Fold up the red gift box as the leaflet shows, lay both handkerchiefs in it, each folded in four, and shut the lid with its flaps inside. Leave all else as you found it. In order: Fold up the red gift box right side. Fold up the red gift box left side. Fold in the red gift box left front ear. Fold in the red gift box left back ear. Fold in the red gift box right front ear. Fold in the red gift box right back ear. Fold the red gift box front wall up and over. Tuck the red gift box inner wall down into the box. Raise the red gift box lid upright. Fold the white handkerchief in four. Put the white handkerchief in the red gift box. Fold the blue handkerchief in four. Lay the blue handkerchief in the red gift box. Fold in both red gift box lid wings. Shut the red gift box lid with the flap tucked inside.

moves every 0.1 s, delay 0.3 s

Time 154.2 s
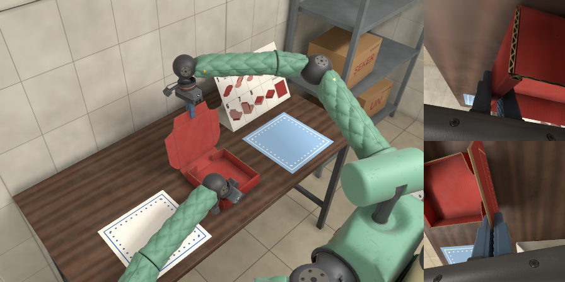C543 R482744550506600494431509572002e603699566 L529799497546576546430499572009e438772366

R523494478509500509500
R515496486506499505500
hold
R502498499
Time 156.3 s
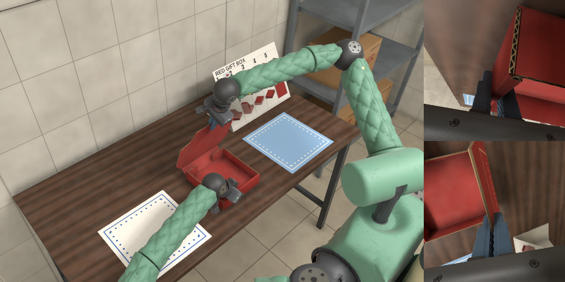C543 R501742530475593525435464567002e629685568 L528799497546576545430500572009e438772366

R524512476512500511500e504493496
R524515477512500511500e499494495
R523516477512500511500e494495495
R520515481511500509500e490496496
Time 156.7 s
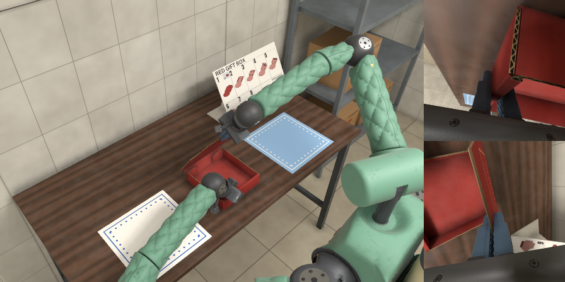C543 R511747519460582541443443559002e636680567 L528799497547576544430502572009e438773366

R517513484509500508500e487498496
R513510489507500506500e488500497
R510507492505500504500e489501498
R506503496e493502500
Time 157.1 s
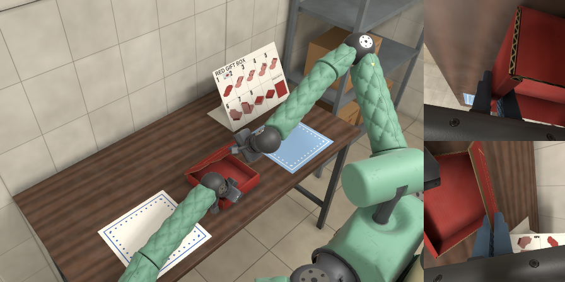C543 R520754511448568553453426549002e635677564 L528799497548576544430502572009e438773366

Re496502501
hold
R502498500
hold
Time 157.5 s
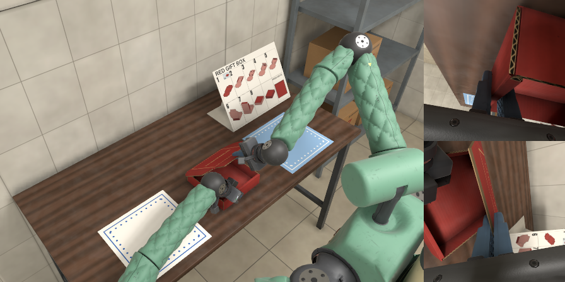C543 R522757508445562556457421544002e632676563 L528800497548576544430502572009e438773366

hold
hold
hold
hold
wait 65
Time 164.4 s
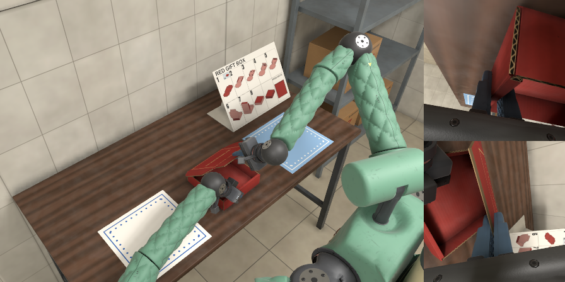C543 R522757508445562556457422545002e632676563 L529800497548576544430502572009e438773366

hold
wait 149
R498493503498500498500
R493488508495500495500
R488483514491500492500
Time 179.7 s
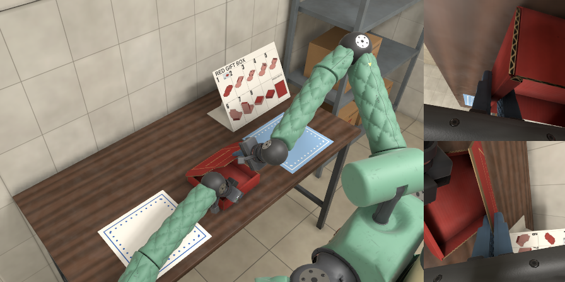C543 R522757508445562556457422545002e632676563 L529800497547577543430502572009e438773367

R485481517489500489500 L501502500500500500500
R482480520488500488500e505507506
R481481521487500488500e499508505
R480483522487500488500e493511506
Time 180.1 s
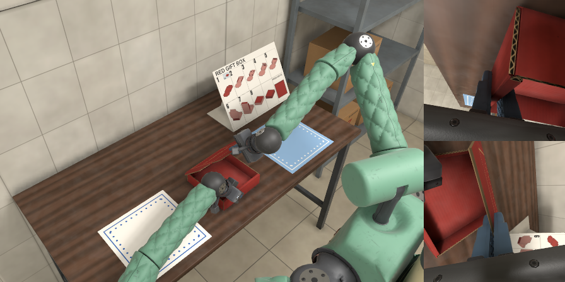C543 R519752512451571550450430551002e635677564 L528800497547577543430502572009e438773367

R478484524487500488500e487514506 L502502500500500500500
R478486524487500488500e482515506 L502502500501500500500
R478488524487500488500e478515505
R478490524487500488500
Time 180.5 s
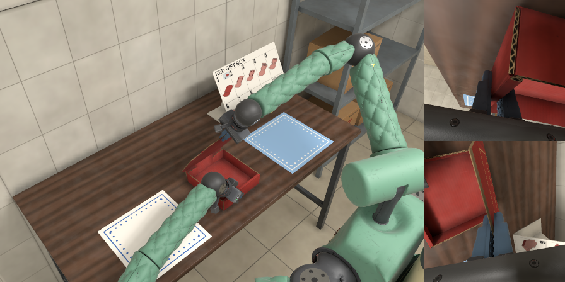C543 R510745521466587535439451562002e636679566 L528800497547577544430502572009e438772367

R478492525488500488500
R477495525488500488500
R477497526488500488500 L502502500501500500500
R479499524489500489500
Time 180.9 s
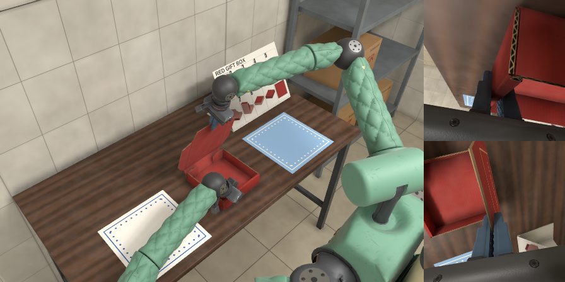C543 R500741531483597518432475569002e628684567 L528800497546577544430501572009e438772366

R482500520491501491500
R489500513494500495500e476511496
R495499507497500498538
R499496503
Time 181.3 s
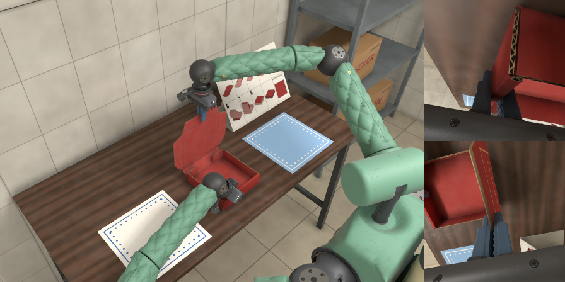C543 R490740541500600501430499571002e616691567 L528800497546577544430500572009e438772366

R500492501499500500540
R501485501499500500540
R501479501500500500540
R500473501500500501530
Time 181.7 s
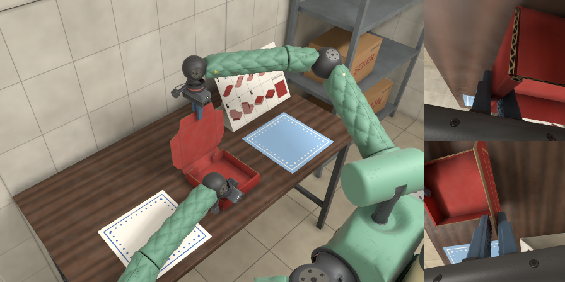C543 R487740544504600497430505571021e611692566 L528800497546577545430500572009e438772366

R500472500
R501481500
hold
hold
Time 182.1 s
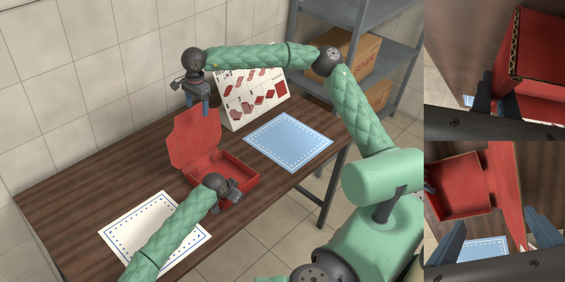C543 R487731545503600496430505571080e610690565 L528800497546577545430500572009e438772366

hold
hold
R496499515495501501493
R491499530490502503486e489520507
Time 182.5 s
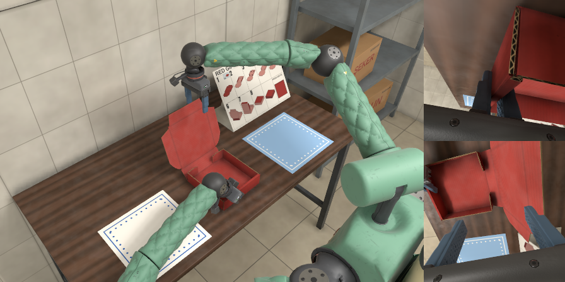C543 R487728545503600496430505571080e610689564 L528800497546577544430500572009e438772366

R488501539486502504500e488526509
R490500535486502504491
R491501531485502505500
R494501525485502505492
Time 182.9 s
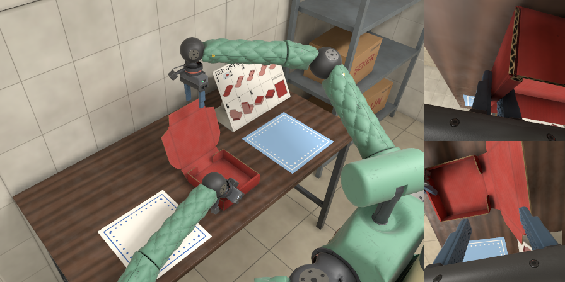C543 R484728552501599487431510572066e609692565 L528800497546577544431500572009e438772367

R497501518484503505500
R499502511484503506493
R502507504486503508500
R504512499488504510494
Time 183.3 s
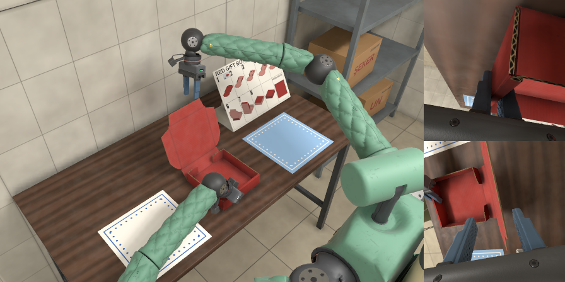C543 R480729564494594466432522570050e607701569 L528800497546577544430500572009e438772366

R505517496489505511500
R504520494489504511493e520530516
R501523489491503510500e514530513
R497523485493503508500e507529510
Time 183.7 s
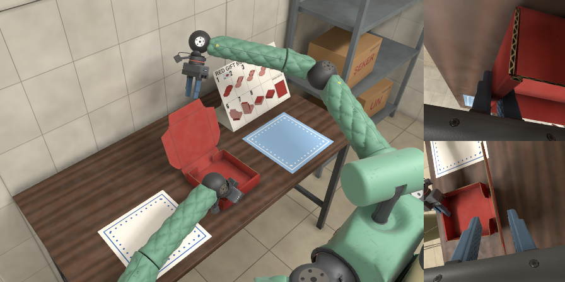C543 R480733566482584449433527569037e612712575 L528800497546577544430500572009e438772366

R497516488495502505500e500522506
hold
R501499499
R501498499500500500470
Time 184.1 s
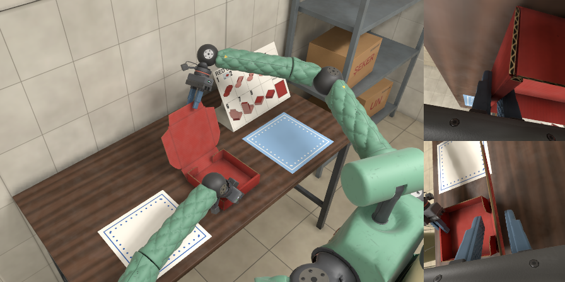C543 R480743561469574441433527569030e621723582 L528800497546577544430500572009e438772366

hold
hold
hold
hold
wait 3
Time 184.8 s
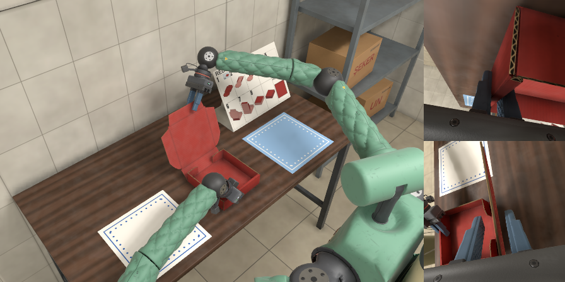C543 R479743561468573440433527569030e622724582 L528800497546577545430500572009e438772366

hold
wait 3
R505497496506500505500
R508495493511500511500
R509495493514500513500
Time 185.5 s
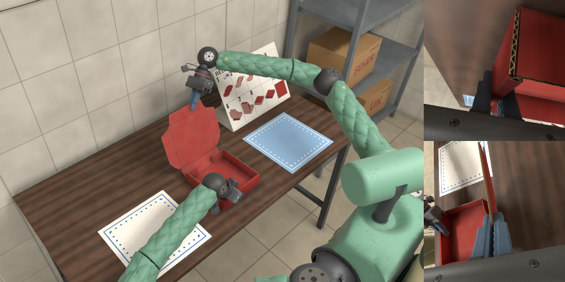C543 R479743561468574440433527569002e622724582 L528800497546577545430500572009e438772366

R506497496514499513500
R503499498514499513500
R503499498514500514500
R504499498515500514500e516497502
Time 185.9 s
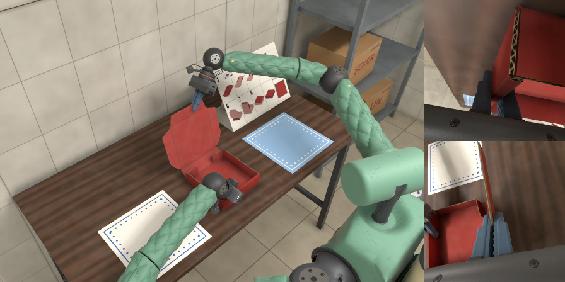C543 R481743559459576449431511572002e629722584 L528800497546577545430500572009e438772366

R504499498514500513500
R503499498514500513500
R503499498514500513500
R503500498514500513500
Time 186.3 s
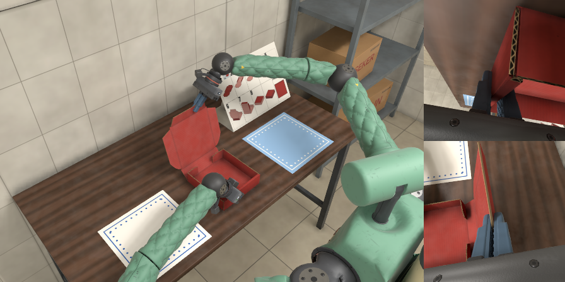C543 R482743558445575464431484571002e638721585 L528800497546577545430500572009e438772366

R504501498515500514500
R503500498515500514500
R503500498514500513500
R503501498514500513500e510501501
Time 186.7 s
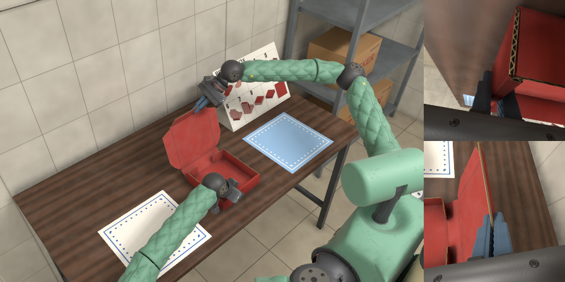C543 R483743557432569478437458565002e645720586 L528800497546577545430500572009e438773366

R503501498514500513500
R503501498514500513500
R502501499514500513500
R502502498514500513500
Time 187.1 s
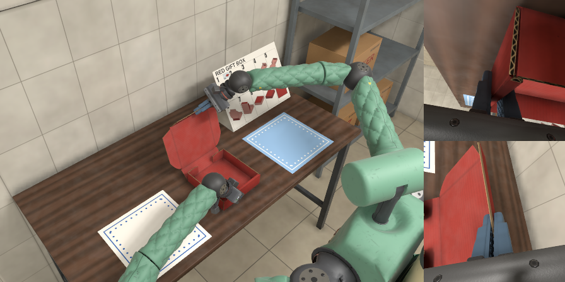C543 R484744556419558491447435555002e652720586 L529800497546577545431500572009e438773366

R502502498514499513500
R502502498514499514500e503530506
R501502499514499513500
R501502498514499514500
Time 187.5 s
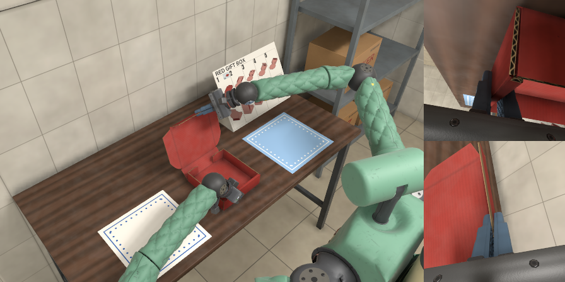C543 R485745556410543501461417540002e656724587 L529800497546577545431500572009e438773366

R501502498514499514500
R501502499513499514500
R501502499513500513500e497559502 Le501504503
R501501499511499510500e496560500
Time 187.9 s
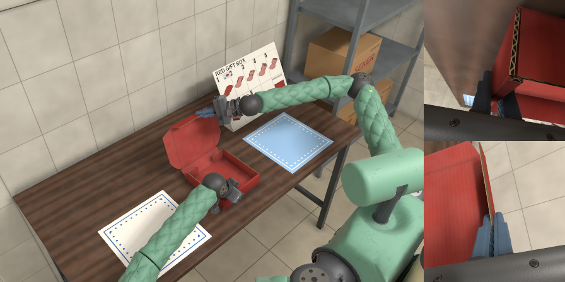C543 R485746555403525508478405523002e658737590 L529800497546576545430500572009e438773366

R501501499508500508500e495557498
R500500499506499507500e492557495
R500500499506499507500e491562492
R500500499507500507500e487570487
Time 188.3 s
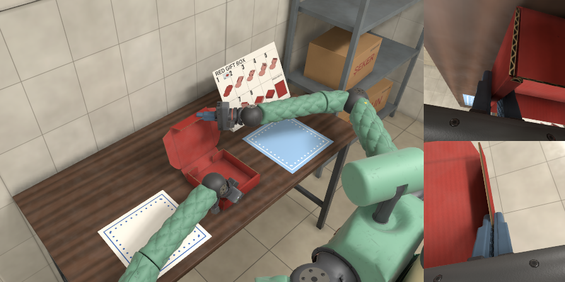C543 R485747555401507510494400505002e658758591 L529800497546577545430500572009e438773366

R500500500507500507500e485575482
R500501501507500507500e484574478
R501503499500500499500 L502499500
hold
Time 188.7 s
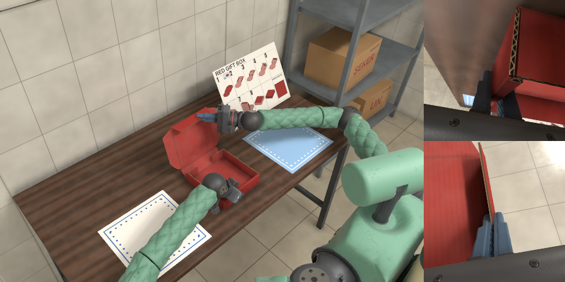C543 R485748554401497510503400496002e655782588 L529800497546576545430500571009e438773366

R499500508500501500500
hold
R498502507 L502499501
R502499500500500500500
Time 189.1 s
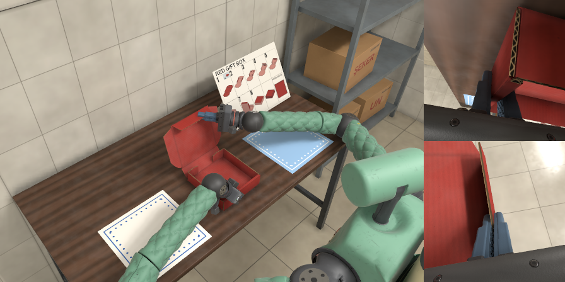C543 R487745553401494510506400494002e655787587 L528800497546576545430500572009e438773366

hold
hold
hold
R499503505494500495500e494499500
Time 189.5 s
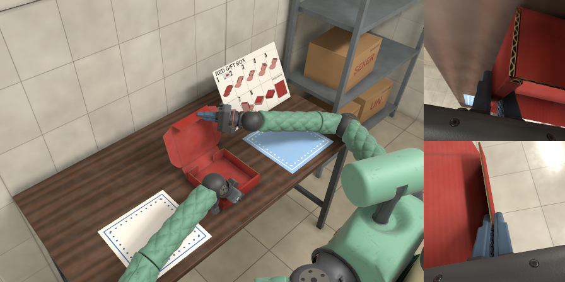C543 R486746554401494510505400494002e655787586 L529800497546576545430500572009e438773366

R497505508488500490500e492490502
R497502505486500487500
R499497500488500488500
R501496498493500492500
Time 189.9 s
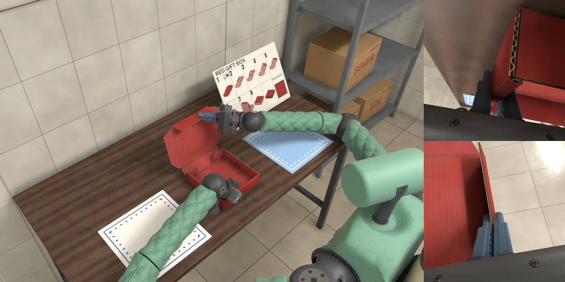C543 R487746554401497510503400496002e655786586 L529800497547576545431500572009e438773366

R501497499497500497500
hold
hold
hold
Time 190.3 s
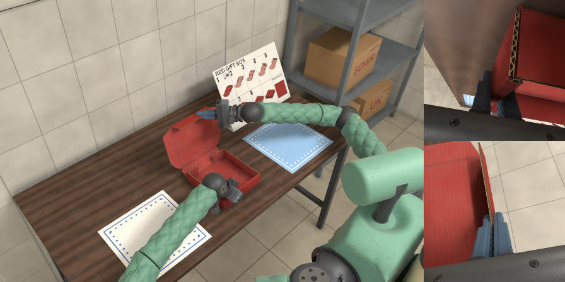C543 R486746555401514509487402513002e653777589 L529800497546576545431500572009e438773366

Re502490502
Re503480503
Re505473504
Re503473503
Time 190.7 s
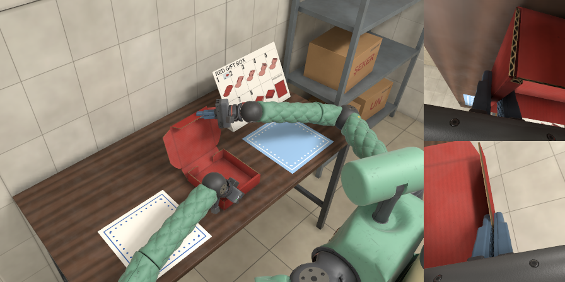C543 R485746555401515509487402514002e653777589 L529800497546577545431500572009e438773366

Re505474503
Re503473502
Re501471501
Re501473501
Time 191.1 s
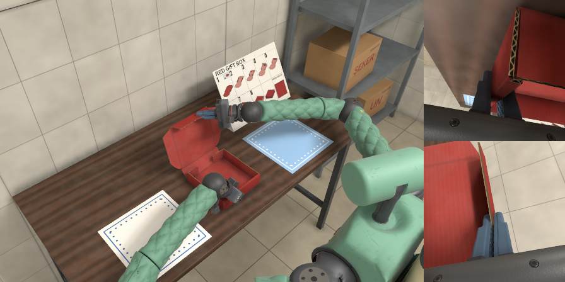C543 R485747555401514509487402514002e656766590 L529800497546577545431500572009e438773366

Re500476500
Re501477500
Re499476499
hold
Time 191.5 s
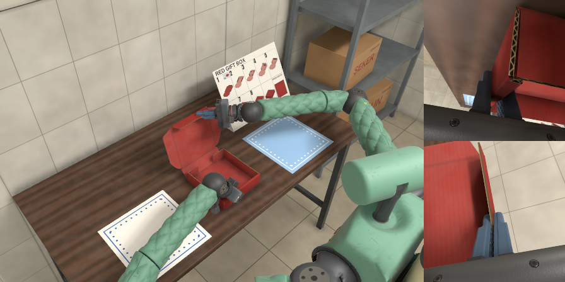C543 R485746555401514509487402514002e658754591 L529800497546577545431500572009e438772366

hold
hold
R500497500495500495500
R500496500489500489500
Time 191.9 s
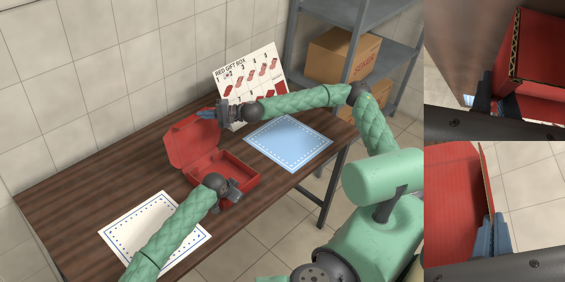C543 R486747555402515509487402514002e659746591 L529800497547576545431500572009e438773366

R500495500486500486500e495453495
R500496500486500486500e493453493
R499496501486500486500e491457492
R499496501486500486500e490463492
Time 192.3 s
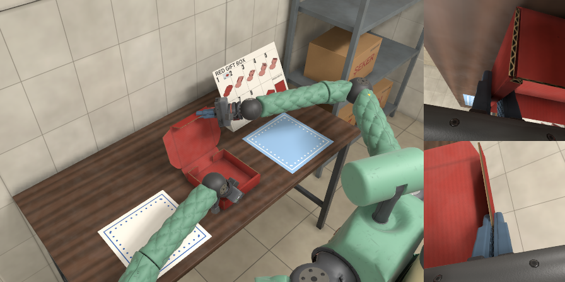C543 R485746556403522508480404521002e659739590 L529800497546576545431500572009e438773366

R500496501487500486500e488471493
R500495501487501487500e487481495
R500496501487501487500e484488496
R499497501488500488524 L500499499500499500521
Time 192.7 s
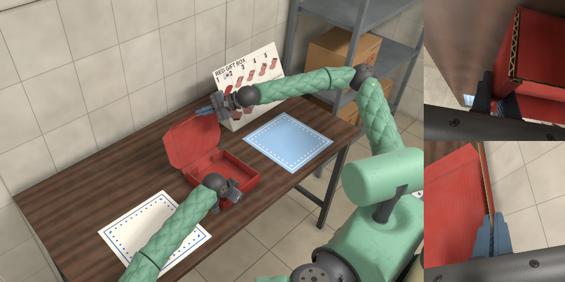C543 R485745556409542500462416539002e657721587 L529800497547576545431500572009e438773366

R498498503490500490500
R498499504493500493532 L500497499500499500525
R506493503497500496500 L496489494
R517486502499500499506 L490480488500500500506
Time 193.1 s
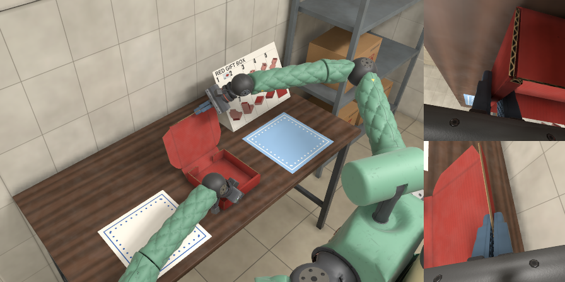C543 R484744557418557492448433554002e653715585 L529800497547576545431500572009e438773366

R526478503500500500500 L485471483
R529477503 L484469482
R519484502e511500500 L489479488
Re502500500
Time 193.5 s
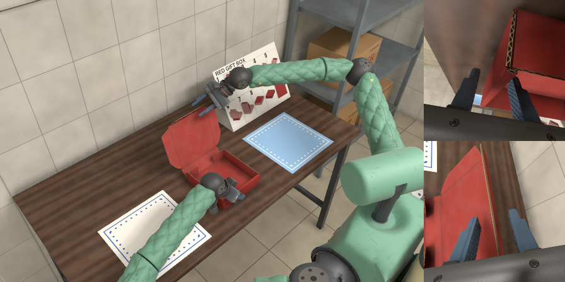C543 R486742559422562488444441558040e654715585 L526796495546576545430500572040e438771362

R500500500
hold
L501498500
hold
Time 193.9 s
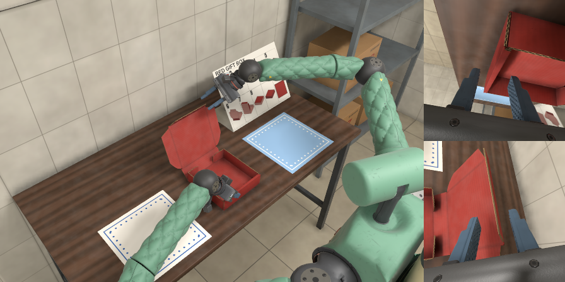C543 R494736560422561488444441558040e661714585 L522788490546576545430500572040e438767355

R502497498 L502497499
R501497498 L502497499
R501498498 L502498500
hold
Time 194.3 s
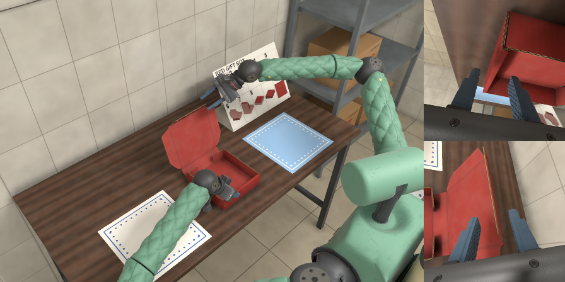C543 R494736560422562488444441558040e661713585 L522788490546576545430500572040e438767356

hold
hold
R504502488501502496500 L489495493498500503500
R507505477502504491503 L477492487496500505503
